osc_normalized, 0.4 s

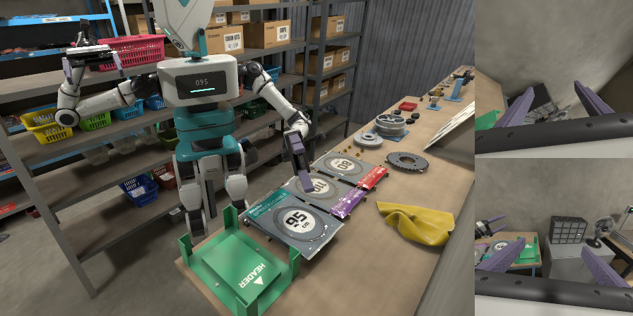R 336 -327 471, 93 22 -29, 23 -97 0, 128. L 732 158 267, 93 -32 20, -26 -18 95, 92. Base. Camera 1199 -106 610, -85 19 -50, 25 97 -7

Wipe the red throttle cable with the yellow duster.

[0.000, 0.000, 0.000, 0.000, 0.000, 0.000, -1.00, 0.010, 0.531, -0.252, 0.502, 0.345, 0.197, -0.44, 0.000, 0.000, 0.000]
